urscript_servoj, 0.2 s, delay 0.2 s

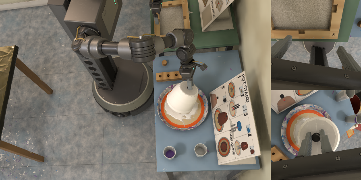R joints 118 15 -134 89 -76 7 -20, 614 -314 232, 19 -44 -88, -11 -90 43, 20. L joints 108 21 -97 138 -77 11 -152, 361 139 214, 0 0 -100, 0 -100 0, 110. Torso joints 708. Camera 660 -912 1549, -23 37 -90, 97 21 -16
servoj([2.0515, 0.2635, -2.3370, 1.5579, -1.3196, 0.1145, -0.3501]) # right
rq_move(209) # right
servoj([1.8878, 0.3614, -1.6908, 2.4143, -1.3446, 0.1917, -2.6547]) # left
rq_move(0) # left
set_torso([0.708])

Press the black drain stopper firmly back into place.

servoj([2.0603, 0.2495, -2.3351, 1.6603, -1.3363, 0.0191, -0.2445]) # right
rq_move(255) # right
servoj([1.8877, 0.3614, -1.6907, 2.4151, -1.3446, 0.1912, -2.6539]) # left
